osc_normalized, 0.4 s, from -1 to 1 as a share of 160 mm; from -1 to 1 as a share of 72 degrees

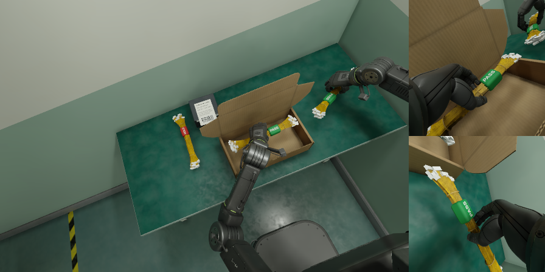R 623 -337 115, 2 -23 -97, 74 65 -13, 27, tips 11 19 104, 17 60 106, 4 57 106, -10 51 102, -23 53 91. L 564 0 118, 12 -30 -95, -93 31 -22, 27, tips 14 -20 104, 17 -62 105, 3 -57 105, -11 -53 102, -23 -55 92. Base. Camera 258 233 1002, 41 -1 -91, -35 -93 -14

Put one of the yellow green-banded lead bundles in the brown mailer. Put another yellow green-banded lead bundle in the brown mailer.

[0.000, 0.000, 0.000, 0.000, 0.000, 0.000, 0.70, 0.000, 0.000, 0.000, 0.000, 0.000, 0.000, 0.000, 0.000, 0.000, 0.000, 0.000, 0.000, 0.000, 0.000, 0.000, 0.077, -0.009, -0.364, 0.007, -0.006, -0.007, 0.70, 0.000, 0.000, 0.000, 0.000, 0.000, 0.000, 0.000, 0.000, 0.000, 0.000, 0.000, 0.000, 0.000, 0.000, 0.000, 0.000, 0.000, 0.000]
